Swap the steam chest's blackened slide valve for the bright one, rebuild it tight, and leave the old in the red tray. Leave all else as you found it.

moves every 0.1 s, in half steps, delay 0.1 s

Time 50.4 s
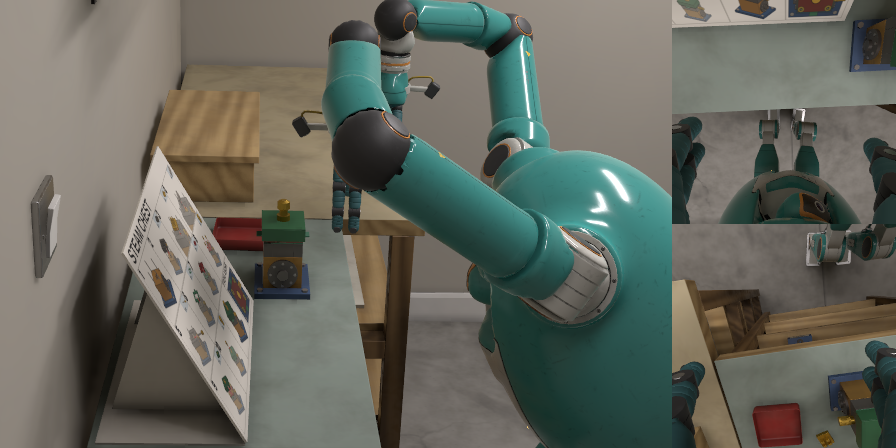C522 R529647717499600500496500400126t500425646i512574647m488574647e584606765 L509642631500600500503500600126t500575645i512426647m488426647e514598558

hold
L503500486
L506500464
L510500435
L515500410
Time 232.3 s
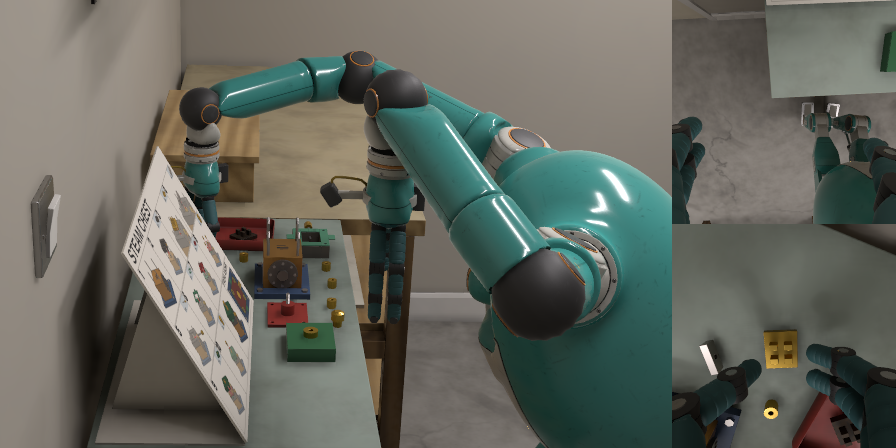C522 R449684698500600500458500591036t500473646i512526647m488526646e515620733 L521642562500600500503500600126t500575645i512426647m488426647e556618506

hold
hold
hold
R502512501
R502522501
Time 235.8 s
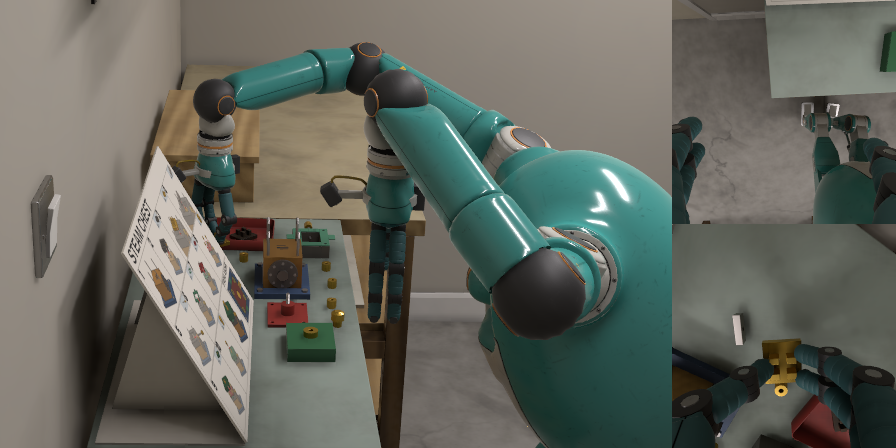C522 R456677694499600500437499577016t500483645i512517647m488517647e518615736 L521642562500600500503500600126t500575645i512426647m488426647e556618506

R563422468500438500500
R566442466500434500500
R572464464500432500500e521480511
R568484466502436501500
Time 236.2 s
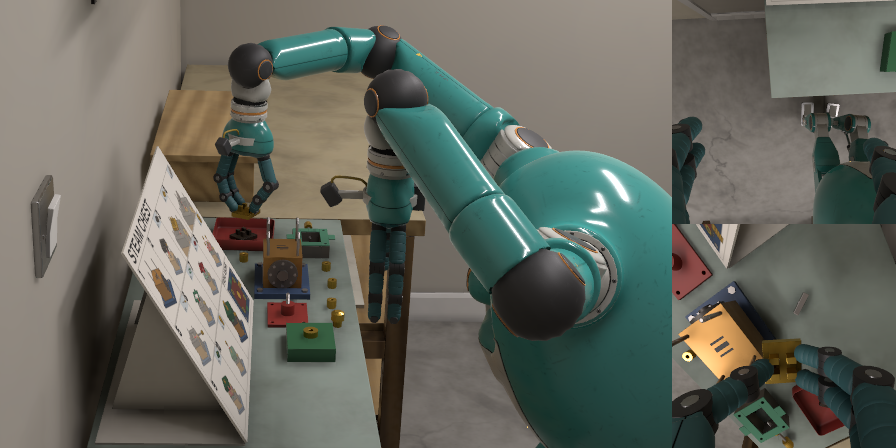C522 R471661687497600500408497539016t500483645i512517647m488517647e524609740 L521642562500600500503500600126t500575645i512426647m488426647e556618506

R562496470502442501500
R541512479501458498500
R523524487499476497500
R510538494
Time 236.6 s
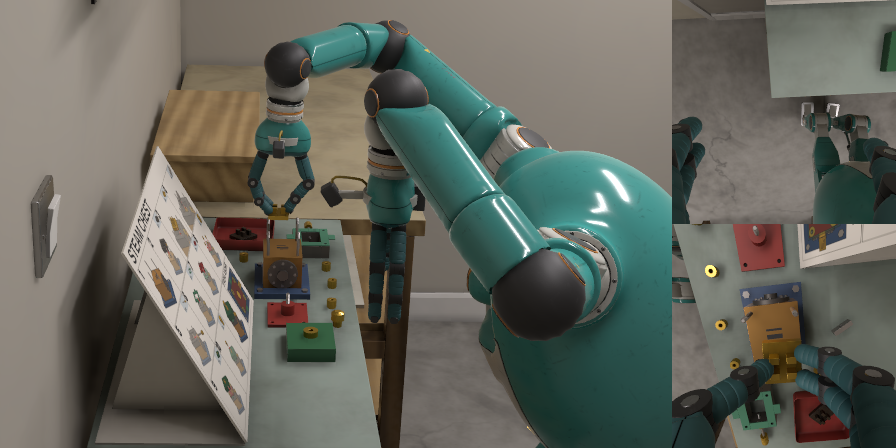C522 R484660680496600500400496497016t500483645i512517647m488517647e527608742 L521642562500600500503500600126t500575645i512426647m488426647e556618506

R504544500500498500500
R502542501
R500536500
R500522500e498502499
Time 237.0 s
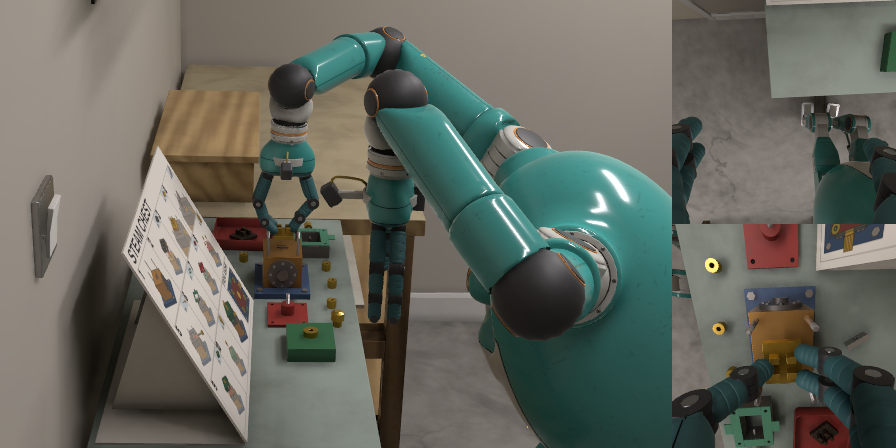C522 R485669680496600500400496493016t500483645i512517647m488517647e526611743 L521642562500600500503500600126t500575645i512426647m488426647e556618506

hold
R500498500
hold
hold
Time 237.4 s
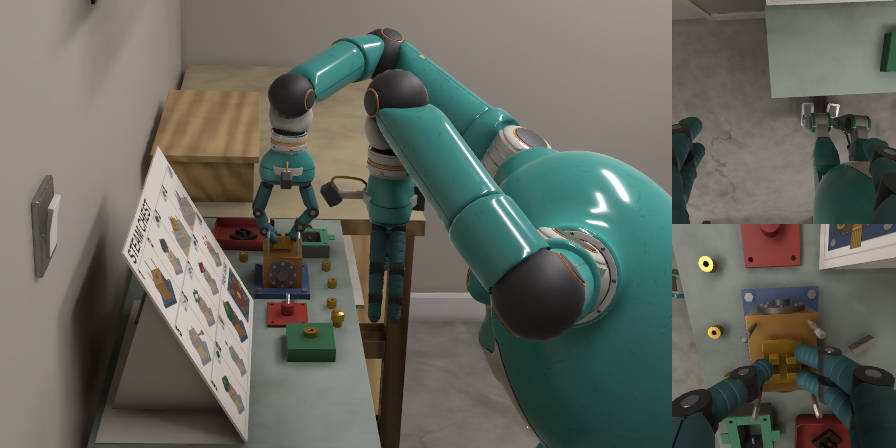C522 R485672680496600500400496493016t500483645i512517647m488517647e526611744 L521642562500600500503500600126t500575645i512426647m488426647e556618506

R500502500
R500506500499500502500
R500508500499502502500
R500508500499502502500
hold
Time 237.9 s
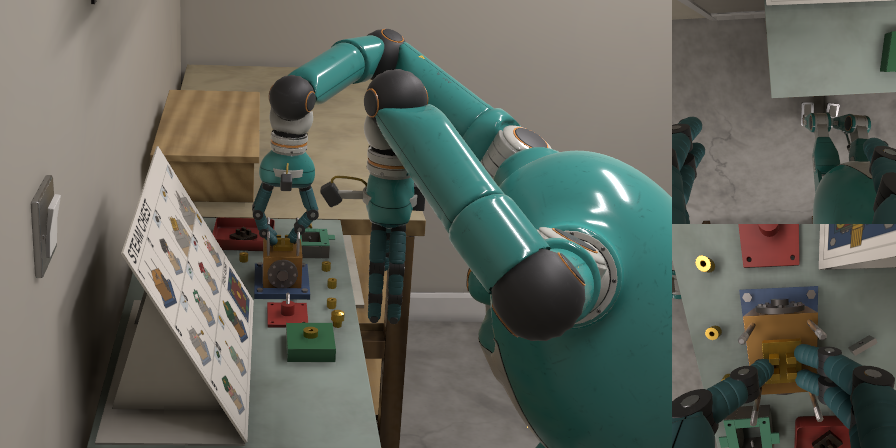C522 R485673680496600499400495494016t500483645i512517647m488517647e526612744 L521642562500600500503500600126t500575645i512426647m488426647e556618506

hold
hold
Rt500511496i500487495m500489496
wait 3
R498500499500498500500
hold
hold
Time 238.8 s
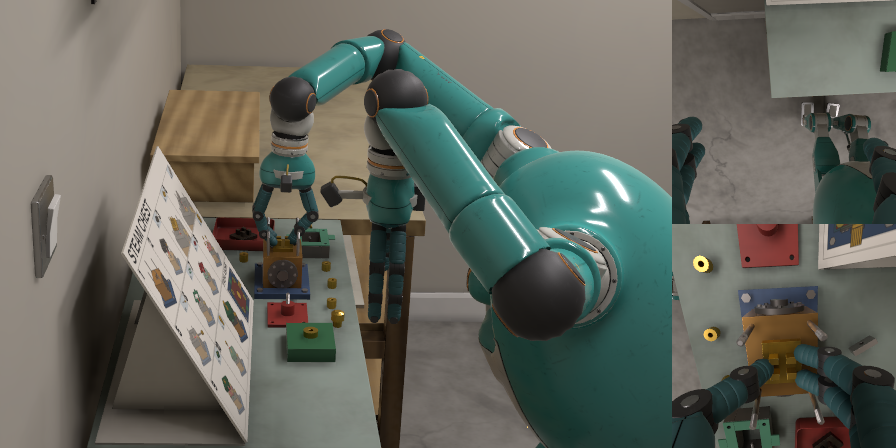C522 R485673680495600499400495493016t500483645i512516647m488517647e526612744 L521642562500600500503500600126t500575645i512426647m488426647e556618506

R500502500
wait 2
Rt500506498i500494498m500494498
R500500500t500499500i500499500m500499500
R500498500t500498500i500502500m500502500
Rt500497500i500503500m500503500
R500496500t500497500i500504500m500504500
Rt500495500i500506500m500505500
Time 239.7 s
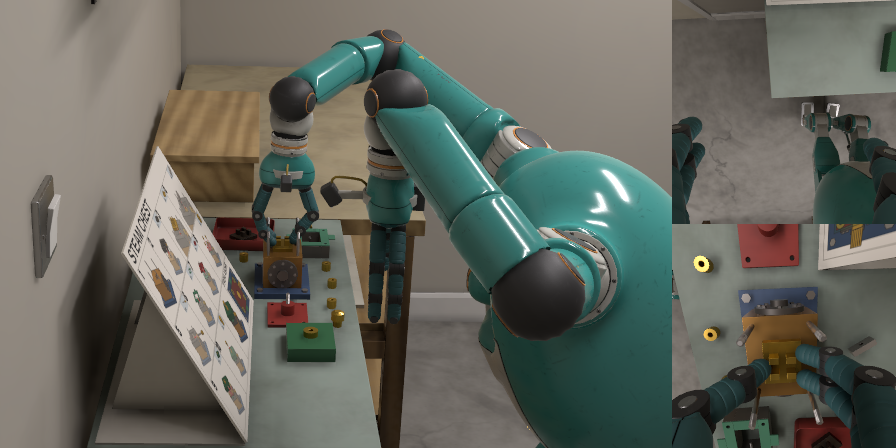C522 R485673680495600499400495493020t500480645i512518648m488518647e526612744 L521642562500600500503500600126t500575645i512426647m488426647e556618506

Rt500497500i500505499
Rt500498500i500503499
Ri500501499
hold
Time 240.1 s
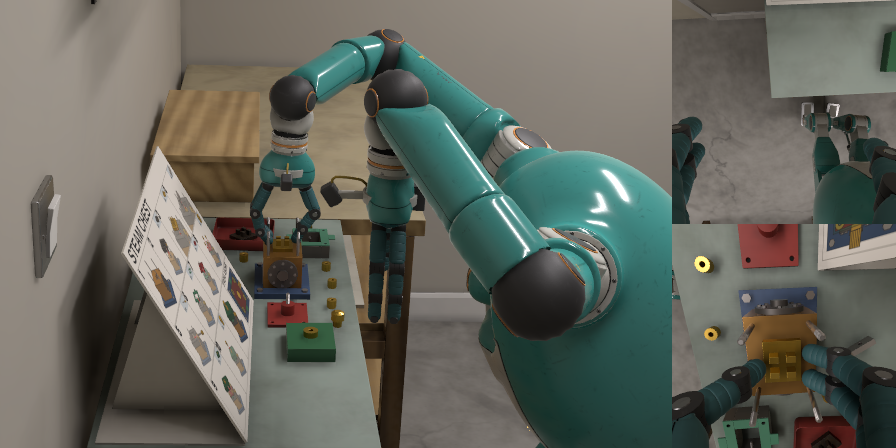C522 R485673680495600499400495493030t500476645i512523647m488523647e526612744 L521642562500600500503500600126t500575645i512426647m488426647e556618506

R500496500t500496500i500503500m500504500
R500486500t500493500i500506500m500507500
R500476500m500506500
R500468500
R500464500
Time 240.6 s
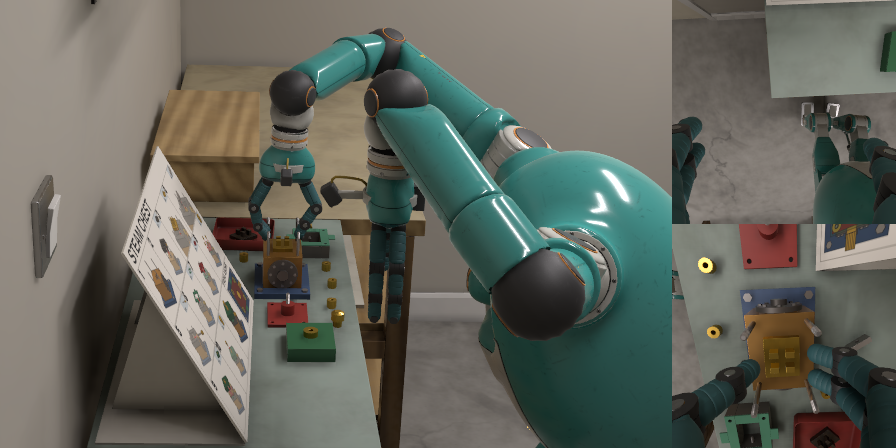C522 R485670680495600499400495493040t500471646i512528647m488528647e526611744 L521642562500600500503500600126t500575645i512426647m488426647e556618506

R500468500
R496476500498498499500
R483486502496486498500
R466494504494470494500
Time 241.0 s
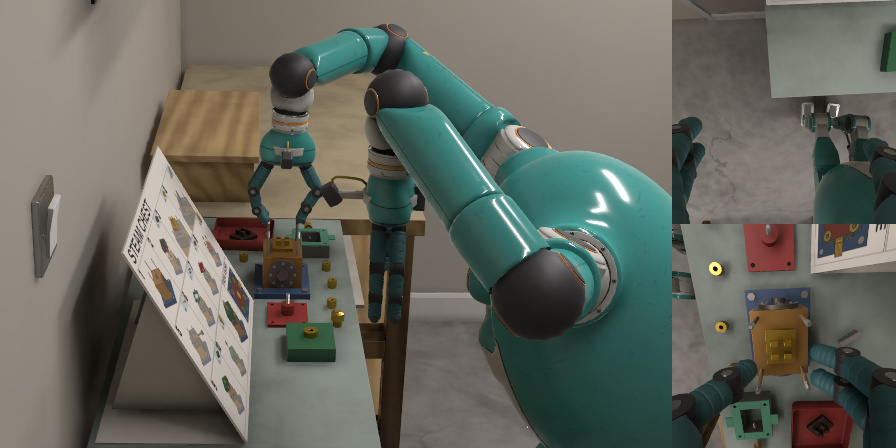C522 R485663680495600499400495493043t500469646i512529647m488530647e527609744 L521642562500600500503500600126t500575645i512426647m488426647e556618506

R443498505489452492500e480516487
R428498507484442491500e472522480
R435504506483448493500e470526479
R450512505486458497500
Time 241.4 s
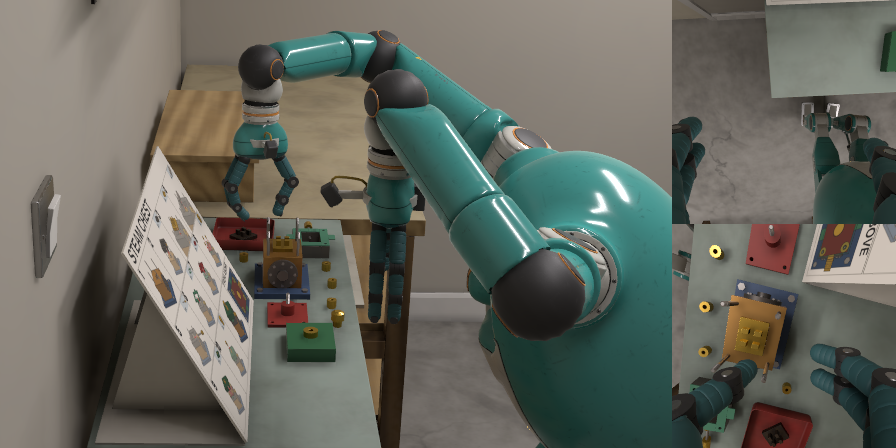C522 R473662681502599490408498461043t500469646i512529647m488530647e523613741 L521642562500600500503500600126t500575645i512426647m488426647e556618506

R461536504489466499500
R467560502491470500500
R469582503491472500500
R471590503490476501500e481546497
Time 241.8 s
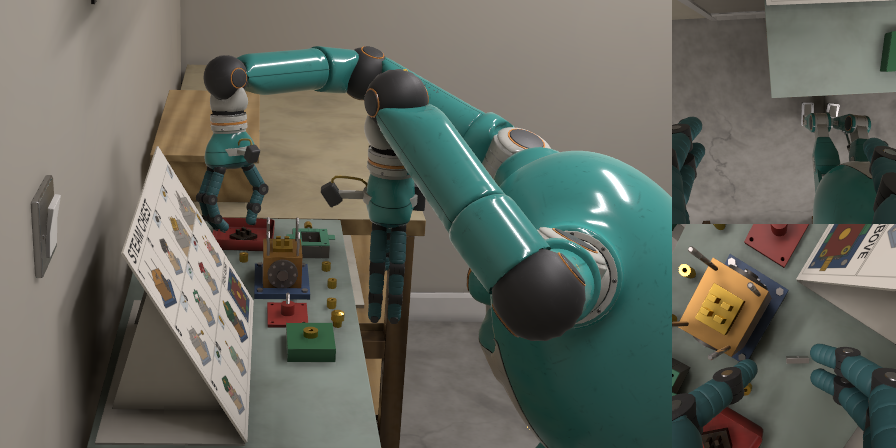C522 R464669681509598482422496437043t500469646i512529647m488530647e517620738 L521642562500600500503500600126t500575645i512426647m488426647e556618506

R478574502493482501500e489538499
R487550502496488500500e491522495
R495524502497494501500e497514501
R498506499e501506503
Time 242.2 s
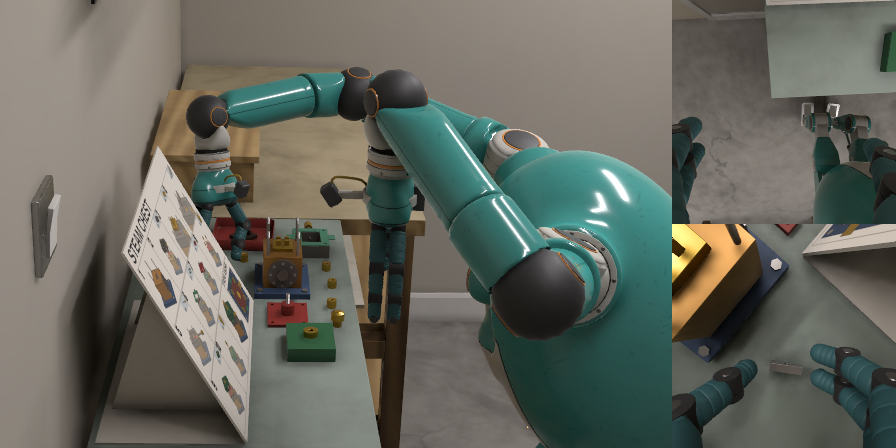C522 R459685682512597478432492427043t500469646i512529647m488530647e514628736 L521642562500600500503500600126t500575645i512426647m488426647e556618506

R500500500
hold
R500502500
R498510499
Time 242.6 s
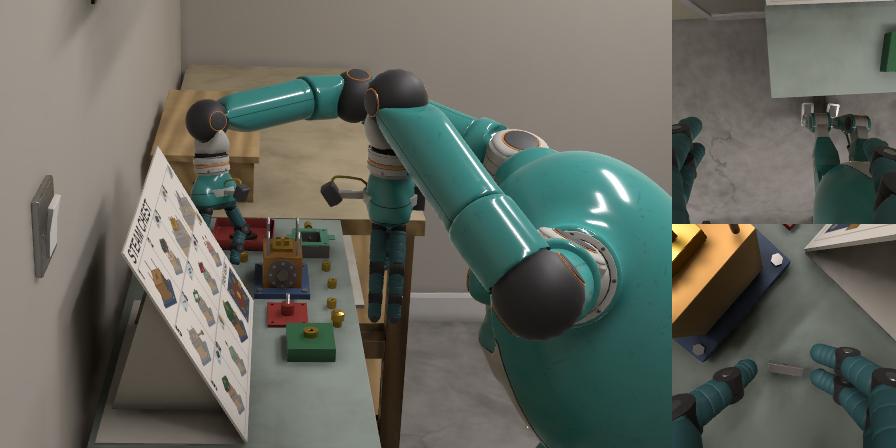C522 R459686682512597478433491427043t500469646i512529647m488530647e514629737 L521642562500600500503500600126t500575645i512426647m488426647e556618506

R496520498
R498522499500498500500
R500518500
hold
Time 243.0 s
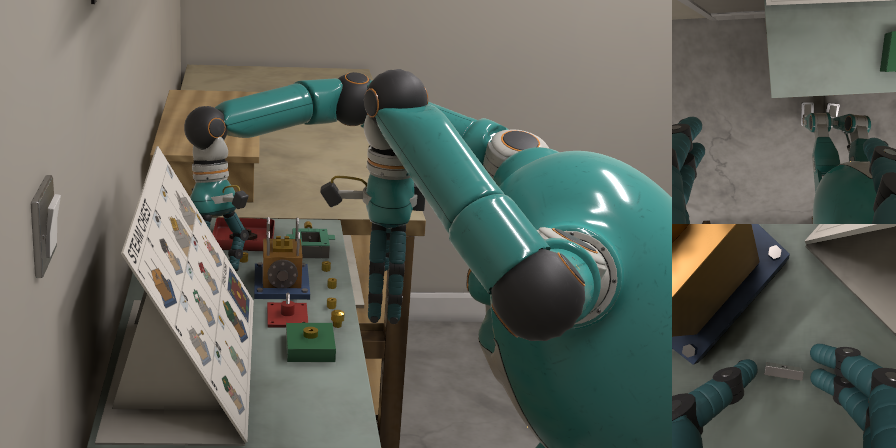C522 R458689681512597478433491426043t500469646i512529647m488530647e513631736 L521642562500600500503500600126t500575645i512426647m488426647e556618506

R500502500
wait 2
Rt500505500i500495500m500494500
hold
Ri500495500
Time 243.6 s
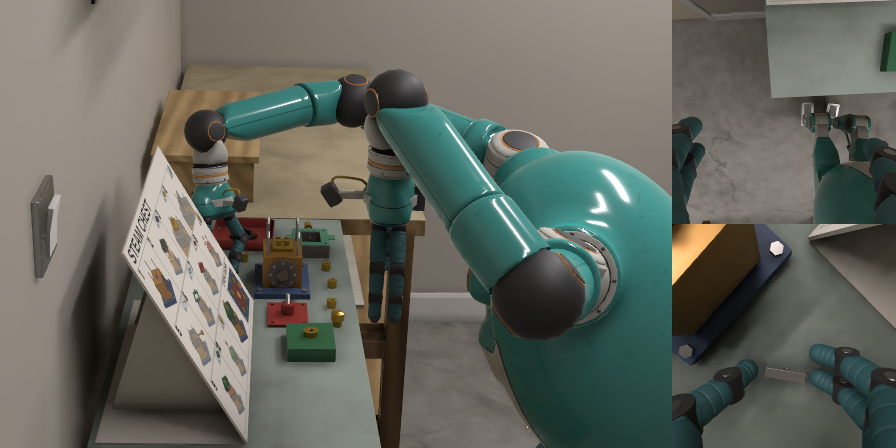C522 R458690681512597478433492426039t500471645i512527647m488527647e513631736 L521642562500600500503500600126t500575645i512426647m488426647e556618506

Rt500505500i500495500m500495500
Rt500505500i500496500
Rt500501500i500499500m500498500
Rt500504499i500497499m500496499
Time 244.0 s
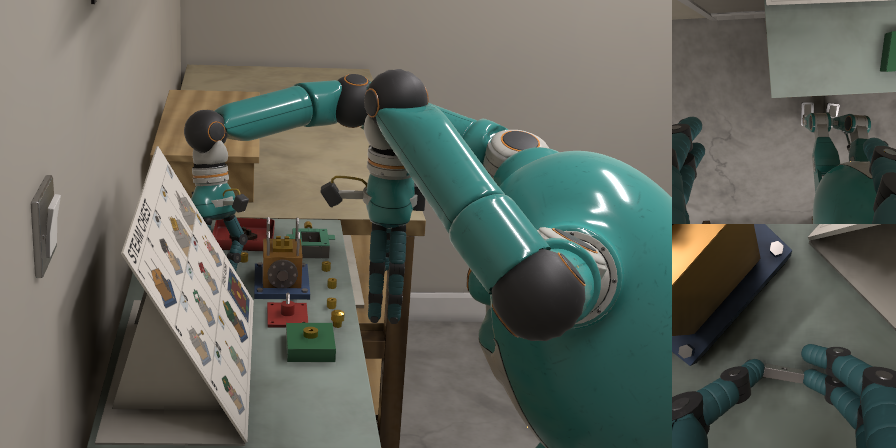C522 R458690681512597478433492426029t500476646i512522646m488523647e513631736 L521642562500600500503500600126t500575645i512426647m488426647e556618506

Rt500507498i500495499m500493498
Rt500508497i500495498
R500500500t500508498i500495499m500492498
R500498500t500505499i500499500m500493498
Rt500502500i500502501m500494499
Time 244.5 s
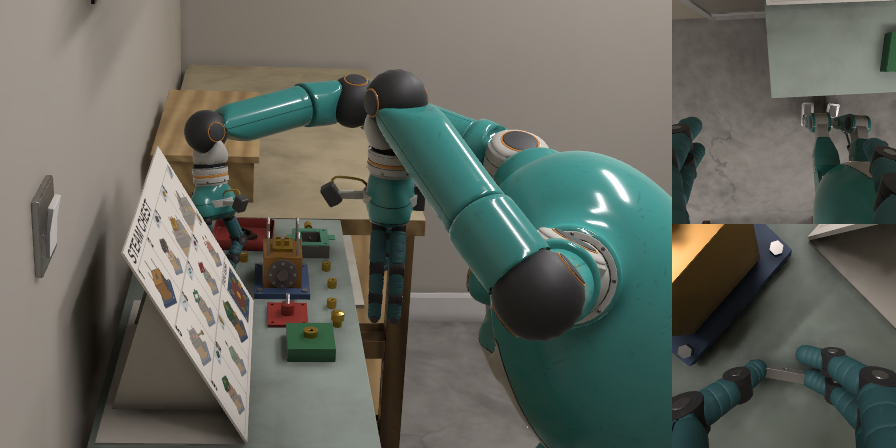C522 R458691681512597478433491426024t500478645i512516645m488522647e513631737 L521642562500600500503500600126t500575645i512426647m488426647e556618506

R500498500
R500496500
R500486500
R503472499500502500500
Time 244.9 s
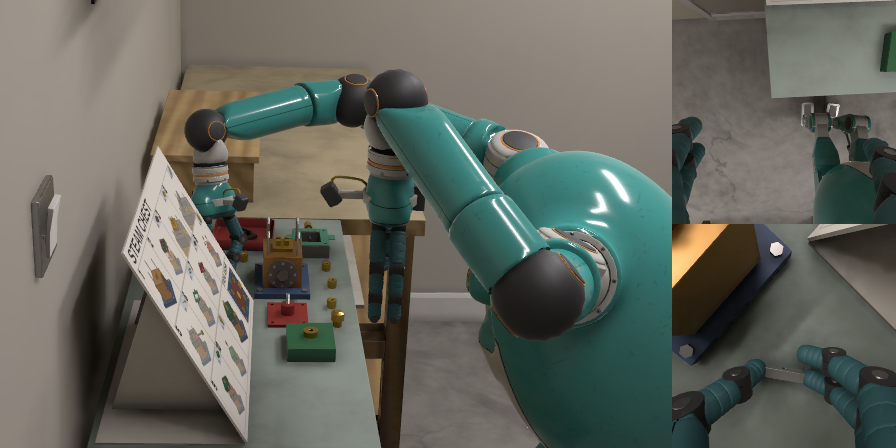C522 R458690681512597478433491426026t500477645i512518646m488522647e513631737 L521642562500600500503500600126t500575645i512426647m488426647e556618506

R512452499500508500500
R524428497500514500500e520456513
R534412496502520501500
R541406495502524501500
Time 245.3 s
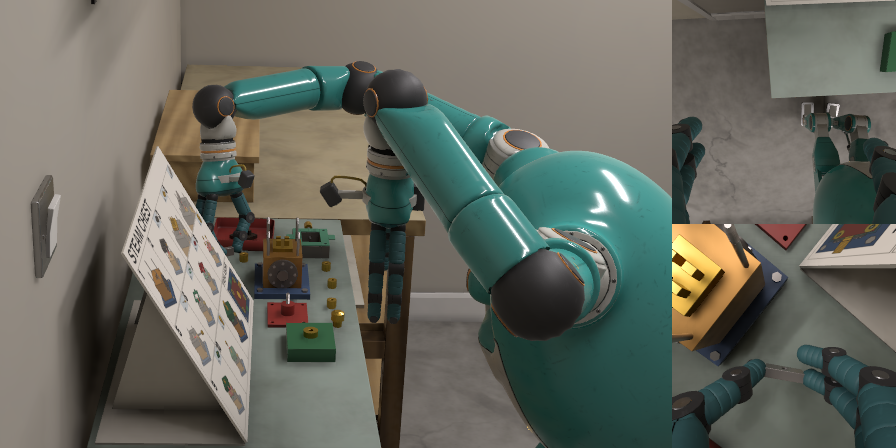C522 R462677681510597477428491431026t500477645i512519646m488522647e516626738 L520642562500600500503500600126t500575645i512426647m488426647e556618506

R555418496501530498500
R574440494501540498500
R582464492498544499500
R575484493498542499500e549480540
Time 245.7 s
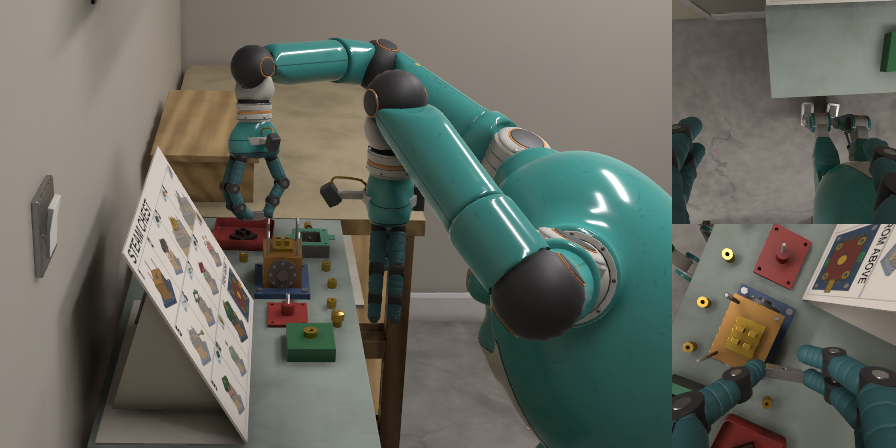C522 R476662680503597476413491452026t500477645i512519646m488522647e524617745 L520642562500600500503500600126t500575645i512426647m488426647e556618506

R555504496498530499500m500495498e537488529
R529524497498516499500
R510536499
R503540499499502497500
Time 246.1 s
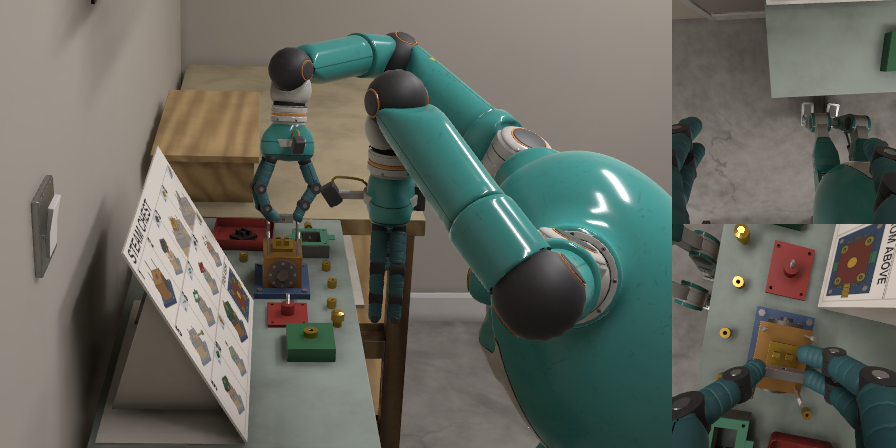C522 R486664679498597475405491470026t500477645i512519646m488522647e532614752 L521642562500600500503500600126t500575645i512426647m488426647e556618506

R500530500
hold
R500502500
hold
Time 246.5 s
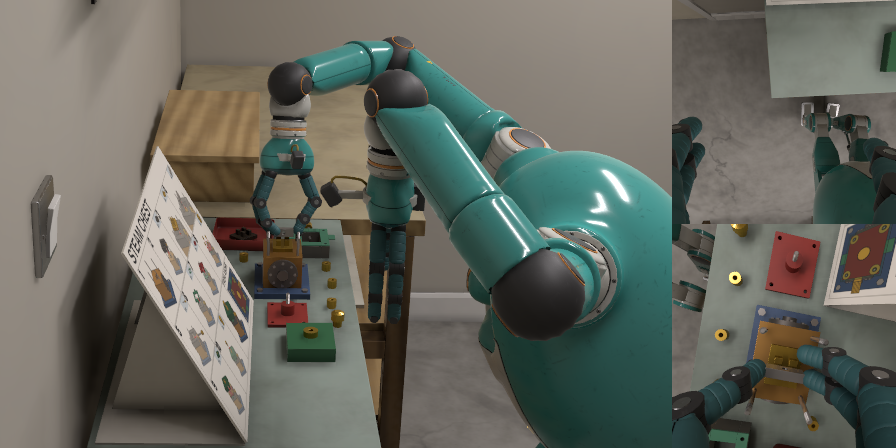C522 R486669679499597475405492470026t500477645i512519646m488522647e531617752 L521642562500600500503500600126t500575645i512426647m488426647e556618506

hold
R500502500501498503500
hold
R500504500
R498504499
hold
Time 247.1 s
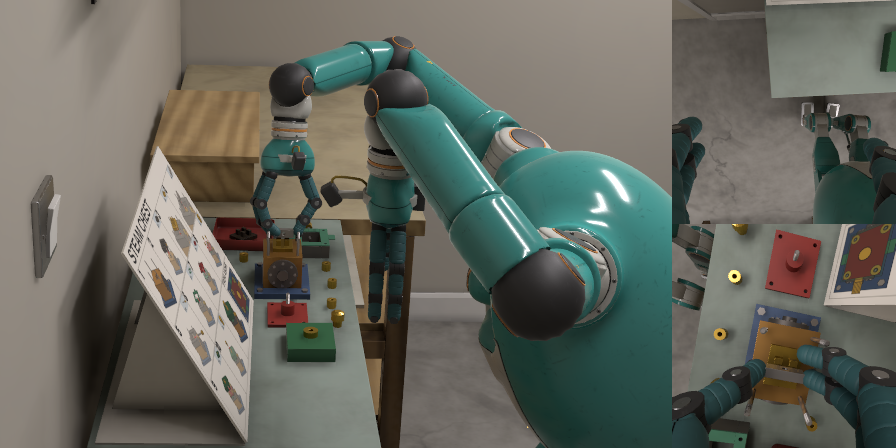C522 R486669679498597475405491469026t500477645i512519646m488522647e532617753 L521642562500600500503500600126t500575645i512426647m488426647e556618506

R500500500
hold
hold
R500506500
R500510500
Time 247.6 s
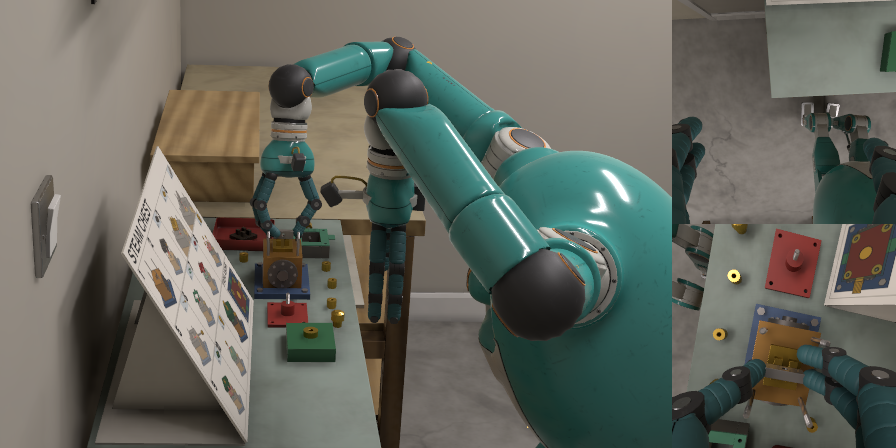C522 R486670679498597475405491470026t500477645i512519646m488522647e531617753 L521642562500600500503500600126t500575645i512426647m488426647e556618506

R500512500
R500510500
R500506500
hold
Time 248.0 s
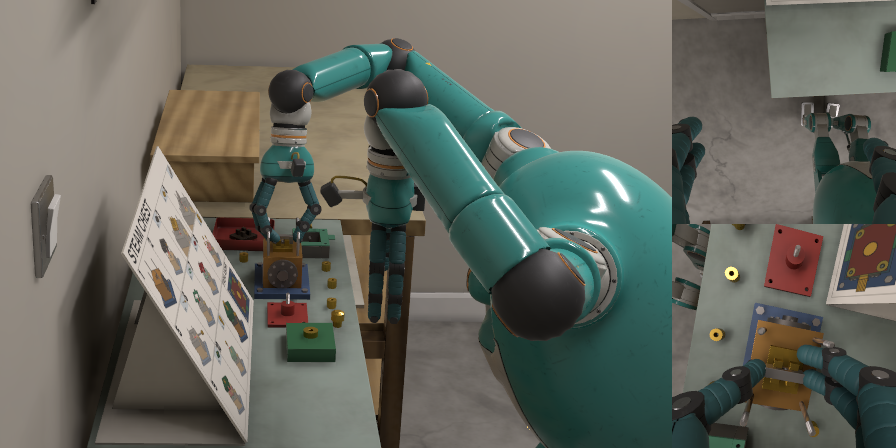C522 R485672679498597475405491470026t500477645i512519646m488522647e531618753 L521642562500600500503500600126t500575645i512426647m488426647e556618506

hold
Rm500496499
Rt500501500m500499500
Rt500499500i500501500m500501500
Rt500498500i500503500m500502500
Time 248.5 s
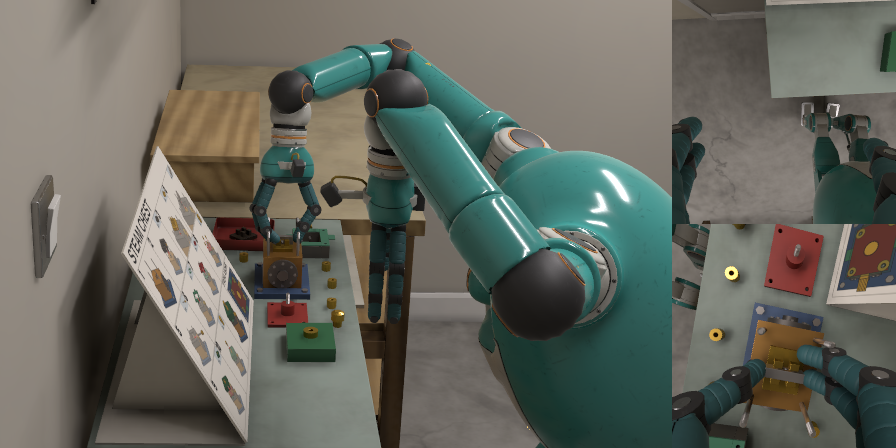C522 R485672679498597475405491470027t500477645i512519646m488522647e531618753 L521642562500600500503500600126t500575645i512426647m488426647e556618506

Rt500496500i500504500m500503500
Rt500495500i500505500m500504500
Ri500506501m500504500
Rt500498500
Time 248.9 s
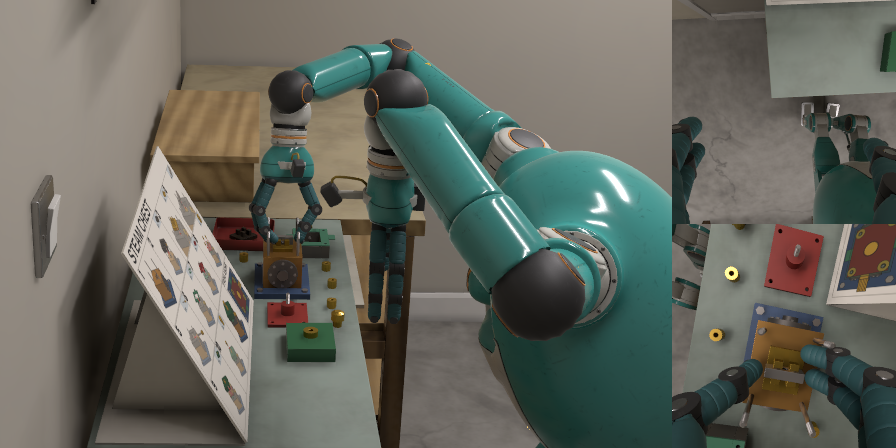C522 R486672679498597475405491470034t500473646i512522646m488525647e531618753 L521642562500600500503500600126t500575645i512426647m488426647e556618506

Ri500505501
Ri500505501
Ri500504500
Ri500504500
Ri500504500
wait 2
R499490502
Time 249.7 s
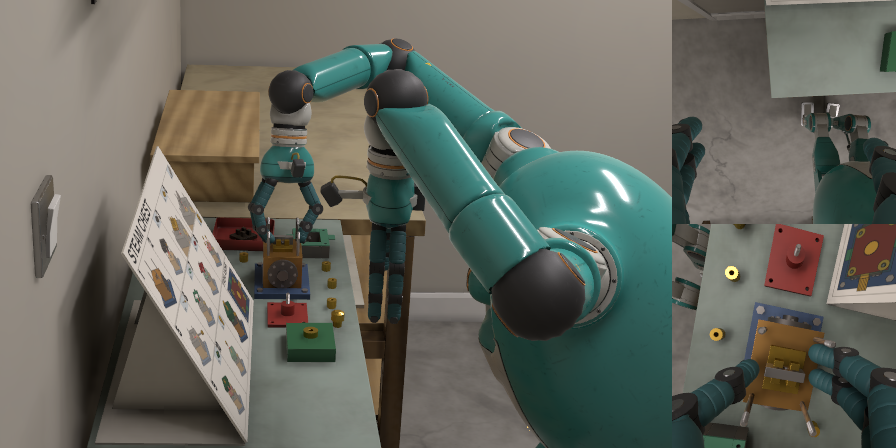C522 R486672679498597475405491470040t500471646i512528646m488528647e531618753 L521642562500600500503500600126t500575645i512426647m488426647e556618506

R499476506
R499466506
R500464504i500499500
R501468503i500498500
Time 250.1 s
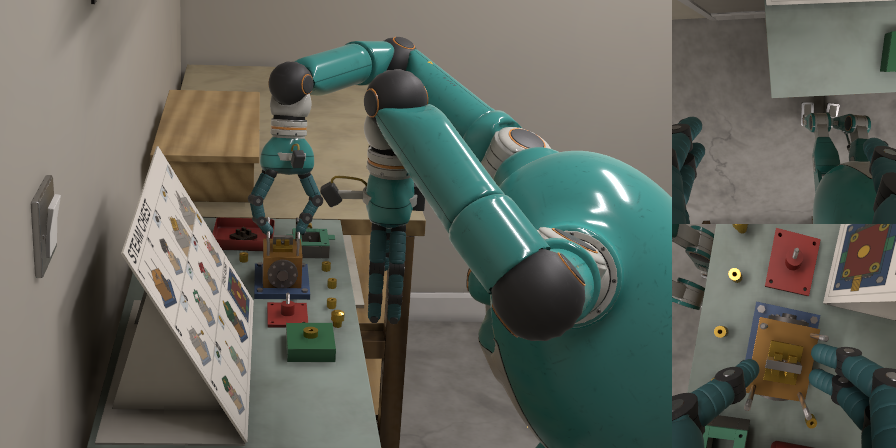C522 R485668680498597475405491470041t500471646i512530647m488528647e532617753 L521642562500600500503500600126t500575645i512426647m488426647e556618506

R499476502e504488497
R499486502e502490496
Re501494498
hold
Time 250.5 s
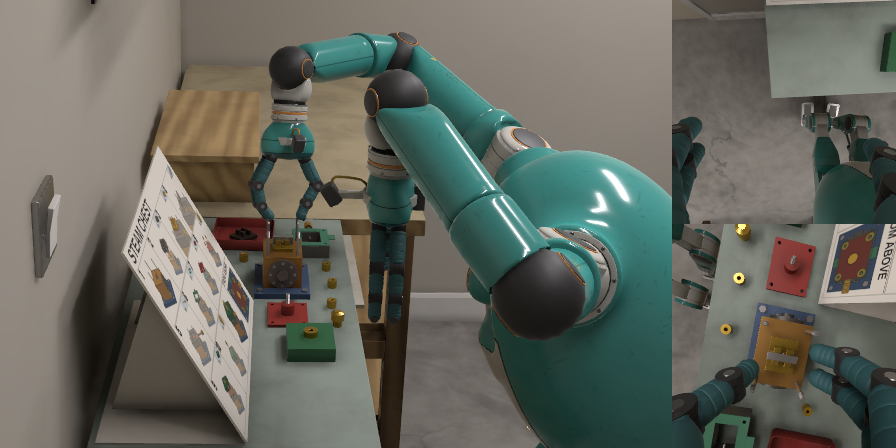C522 R485662680498597475405490469040t500471646i512529647m488528647e533614753 L521642562500600500503500600126t500575645i512426647m488426647e556618506

hold
hold
hold
R502496508502514496500t500492500i500508500m500508500
R506494522506530494500t500483500i500516500m500516500
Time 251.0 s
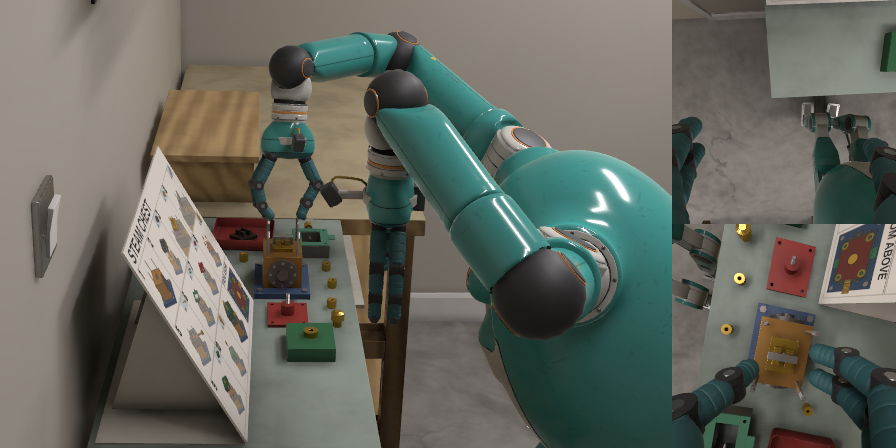C522 R486662680498597475405491469040t500471646i512529647m488528647e533614753 L521642562500600500503500600126t500575645i512426647m488426647e557618506

R511492538508550489500t500476500i500523500m500523500
R514496551510568485500t500479500i500521500m500521500
R516512559512580486500m500514499
R518532564514588487500e533500523
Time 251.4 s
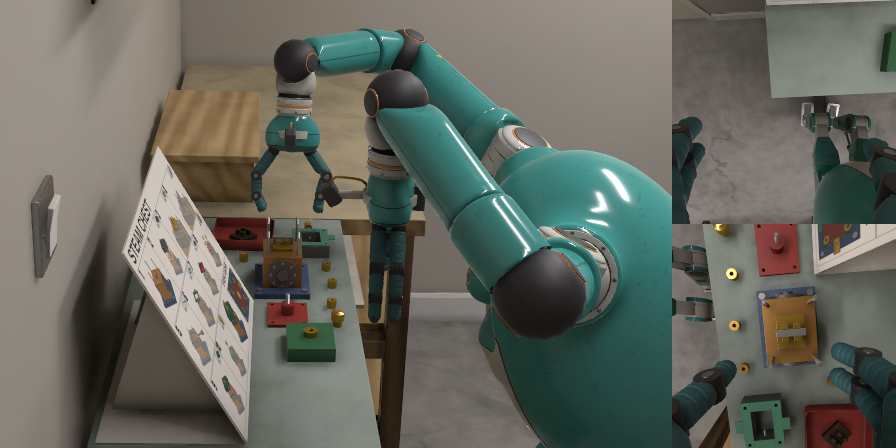C522 R488661688498598481400499505083t500449646i512549647m488549648e537613755 L521642562500600500503500600126t500575645i512426647m488426647e557618506

R518544564514592487500e533502523
R518550564513592489500
R518552564514590492500
R520552563515590494500
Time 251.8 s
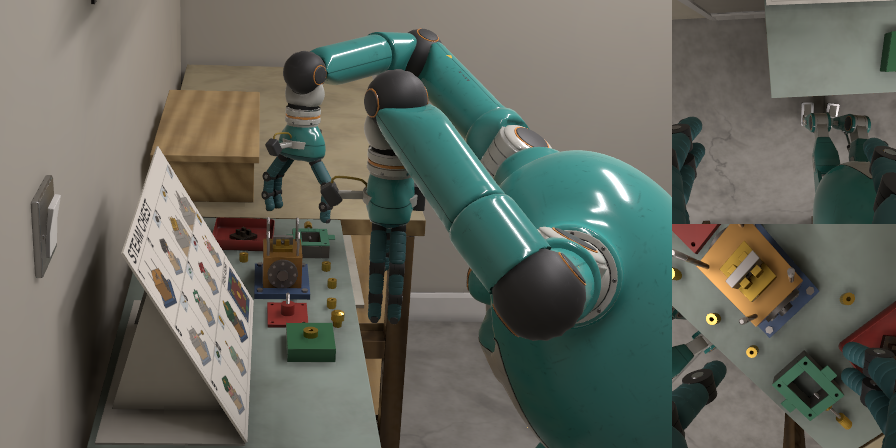C522 R491670702499600492426505567095t500443646i512556647m488556647e544615761 L521642562500600500503500600126t500575645i512426647m488426647e556618506

R518546555513580498500
R514538549512568499500
R510528535509550500500
R506518522506532501500
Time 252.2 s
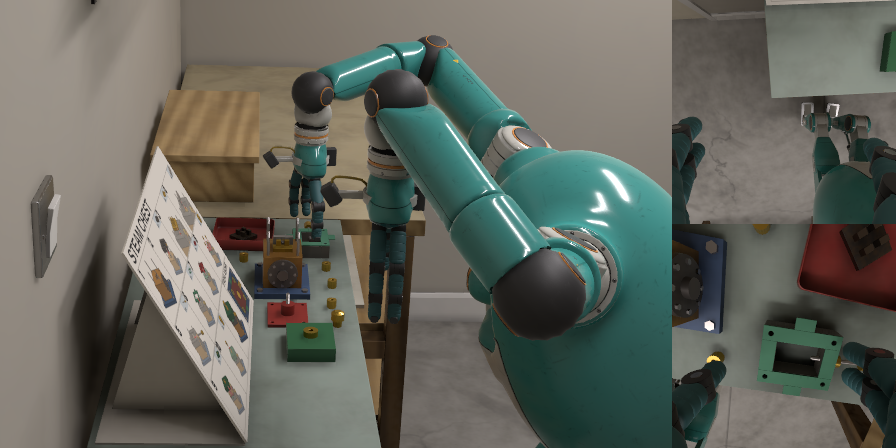C522 R495680715499600501478499598095t500443646i512556647m488556647e550618765 L521642562500600500503500600126t500575645i512426647m488426647e556618506

R501508510504516500500
hold
R500500500500500500500
hold
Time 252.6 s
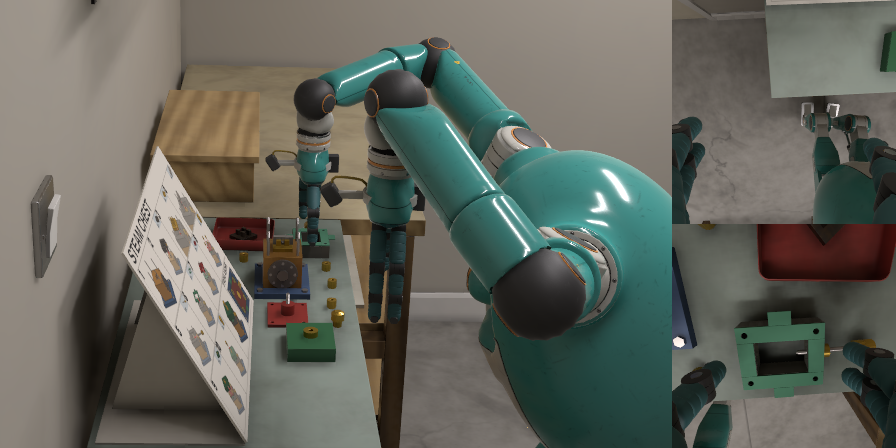C522 R496683718500600505493495600095t500443646i512556647m488556647e551619766 L521642562500600500503500600126t500575645i512426647m488426647e556618506

R500504500
R500518500
R499532502
R500534500e496500498
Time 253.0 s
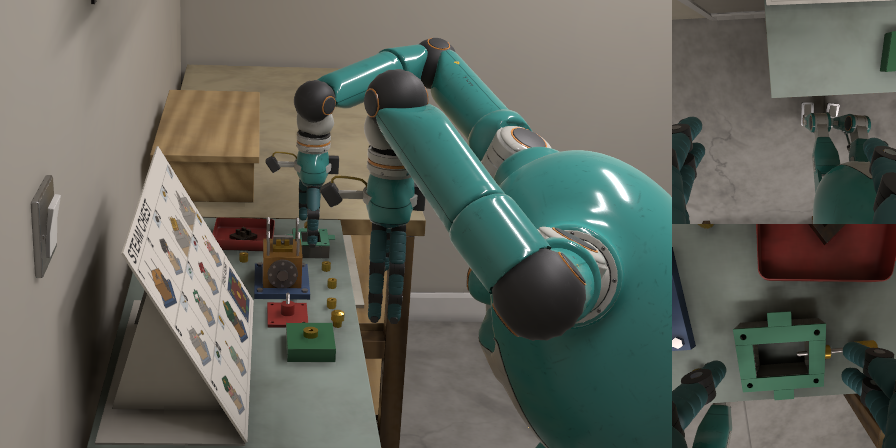C522 R496685718499600504493496600095t500443646i512556647m488556647e551620766 L521642562500600500503500600126t500575645i512426647m488426647e556618506

R500528500
R500514500
hold
hold
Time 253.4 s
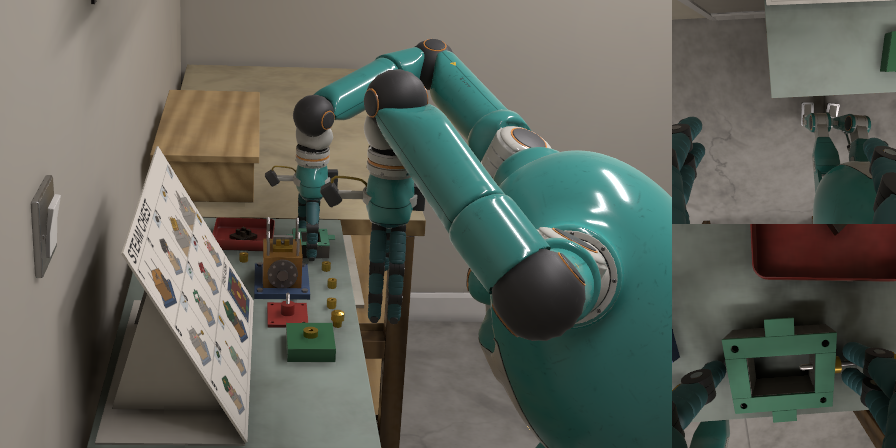C522 R496690718500600504493496600095t500443646i512556647m488556647e550620766 L521642562500600500503500600126t500575645i512426647m488426647e556618506

hold
Rt500510500i500492500m500491500
Rt500513500i500489500m500488500
Ri500489500m500488500
Rt500501500i500501500m500499500
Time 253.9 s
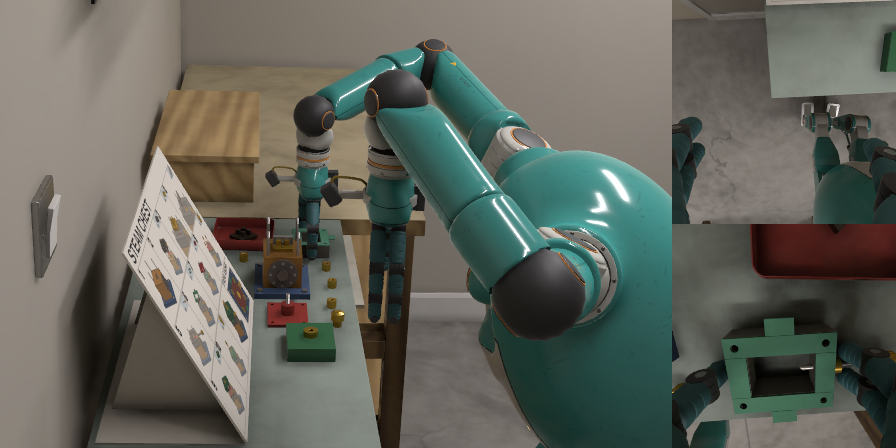C522 R496690718499600504493496600083t500450646i512550647m488550646e550620766 L521642562500600500503500600126t500575645i512426647m488426647e556618506

Rt500505500i500494500m500492500
Rt500517499i500485500m500484500
Rt500526496i500477498m500477498
Rt500525497i500479498
Rt500529495i500480497m500473497
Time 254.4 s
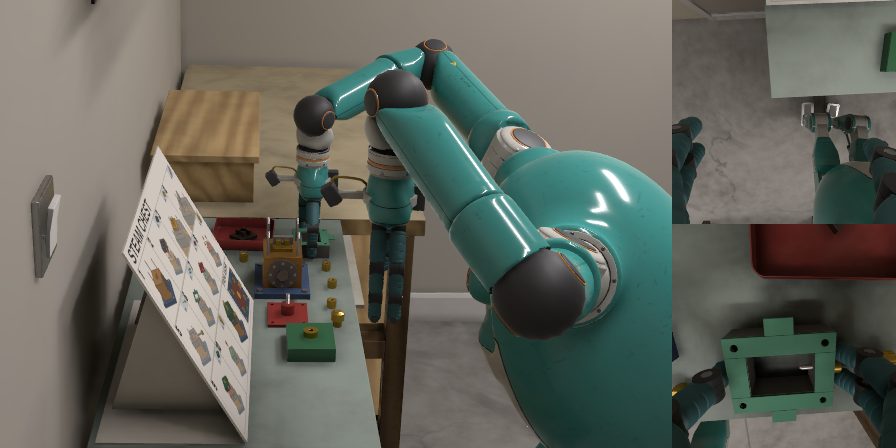C522 R496690718499600504493496600077t500452646i512545647m488548647e550620766 L521642562500600500503500600126t500575645i512426647m488426647e556618506

Rt500529495i500480497
R500496500t500531494i500478497
R498486499
R497468496
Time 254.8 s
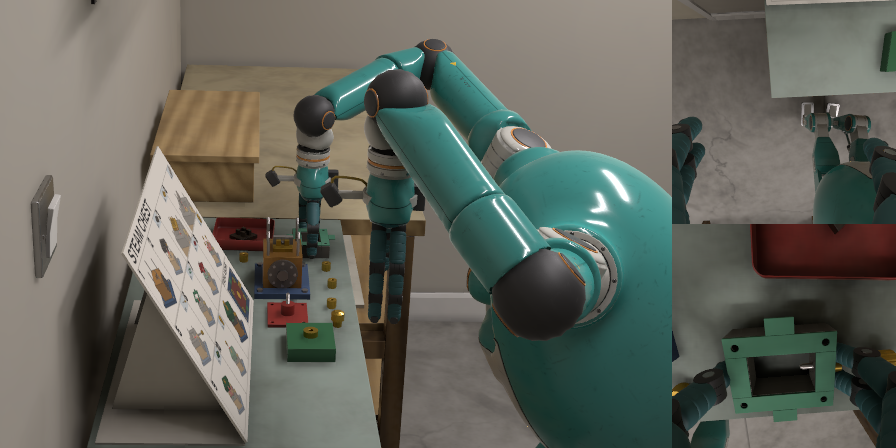C522 R496690718500600505493495600074t500453646i512544647m488544646e550620766 L521642562500600500503500600126t500575645i512426647m488426647e556618506

R494452490
R488432480
R484416466
R484412455
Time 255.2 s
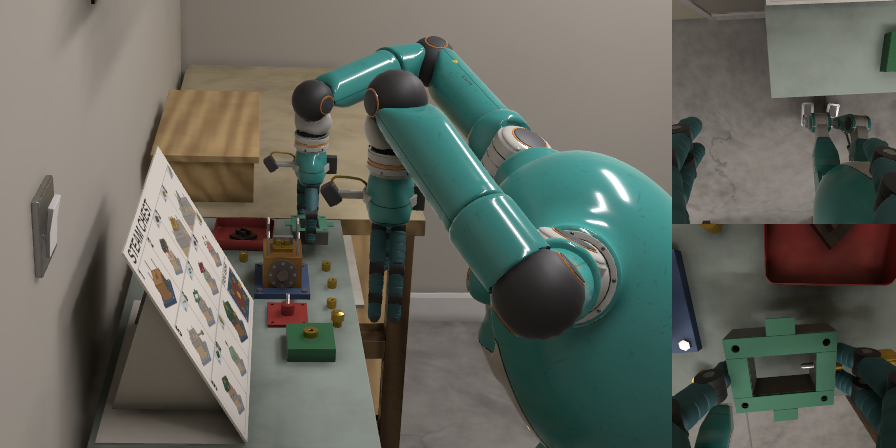C522 R494681716499600504493496600074t500453645i512544647m488545646e549618765 L521642562500600500503500600126t500575645i512426647m488426647e556618506

R485414444
R486426438e462460457
R489448433e463462455
R490470426e458472452
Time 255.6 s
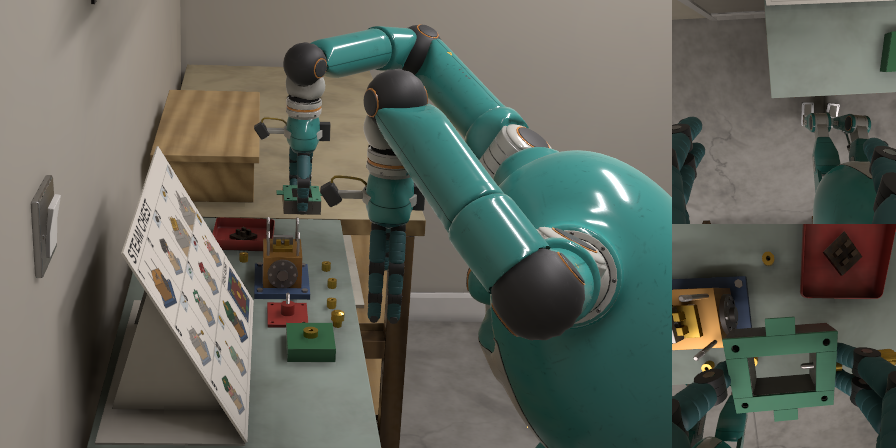C522 R491663705500600504493496600074t500453645i512544647m488545646e542611757 L520642562500600500503500600126t500575645i512426647m488426647e556618506

R491484416e452478446
R490490417e455478444
R493494428e465482451
R496498452
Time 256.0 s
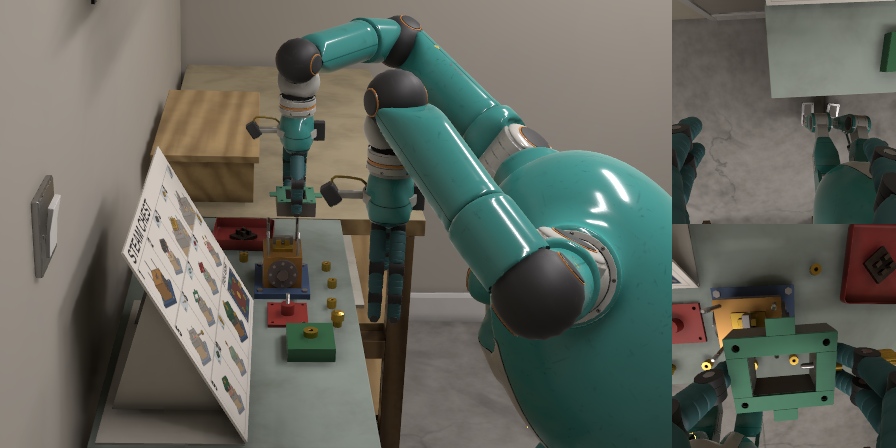C522 R489659687500600504493496600074t500453645i512544647m488545646e532605746 L520642562500600500503500600126t500575645i512426647m488426647e556618506

R500504475
R500504491
hold
R500498500
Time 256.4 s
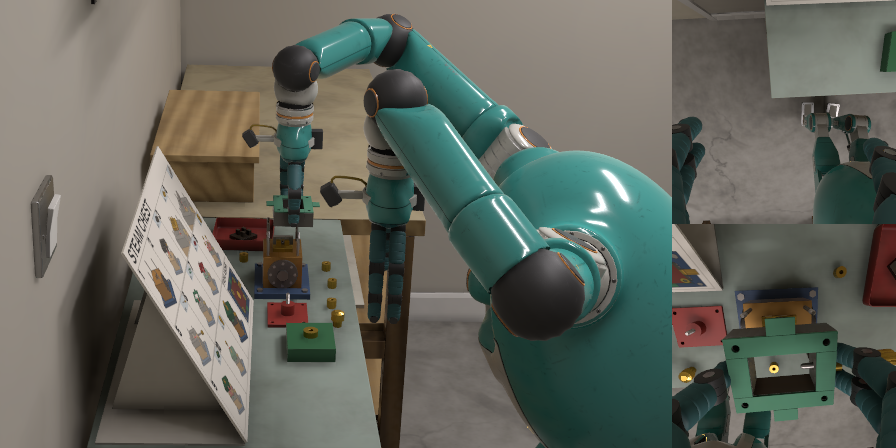C522 R489660680500600504493496600074t500453645i512544647m488545646e528604741 L520642562500600500503500600126t500575645i512426647m488426647e556618506

hold
hold
hold
R488500498501502498500
R478504495504502497500
